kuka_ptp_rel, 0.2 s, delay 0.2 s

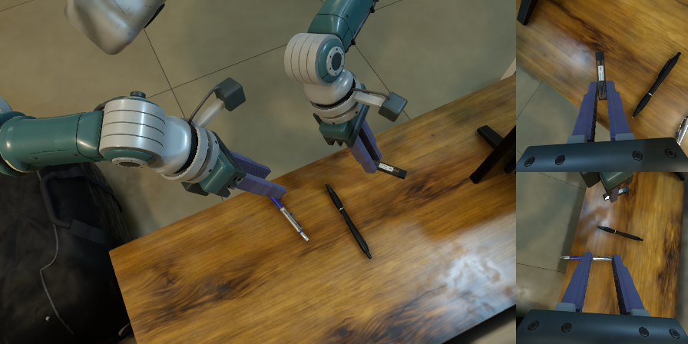R joints 51 5 -56 83 -122 74 -42, 369 108 120, 11 58 -81, 97 11 21, 30. L joints 54 51 -77 106 -143 89 97, 376 282 51, 31 35 -88, 64 -76 -7, 13. Torso joints 228. Camera 610 6 671, -42 15 -89, 42 91 -4

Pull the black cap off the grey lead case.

R: PTP_REL {A1 -0.45, A2 -1.51, A3 -0.87, A4 -2.69, A5 -0.71, A6 -1.83, A7 -0.79}
R: GRIP(27.4)
L: PTP_REL {A1 -0.97, A2 6.34, A3 -0.30, A4 2.51, A5 2.06, A6 -12.32, A7 -11.82}
L: GRIP(9.6)
